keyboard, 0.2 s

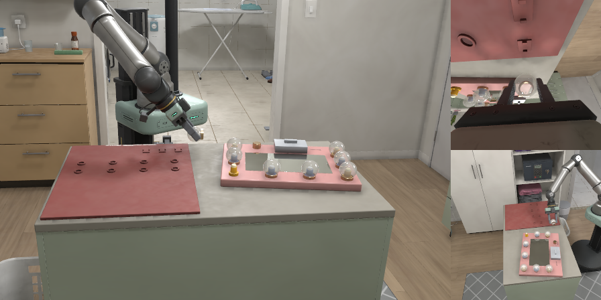R -81 498 1454, 63 77 10, -17 0 99, 44. Base. Camera 563, 1 35 94, 100 -3 0

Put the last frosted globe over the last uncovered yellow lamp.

> d2 r25 s24 k3 q4 j11 x11
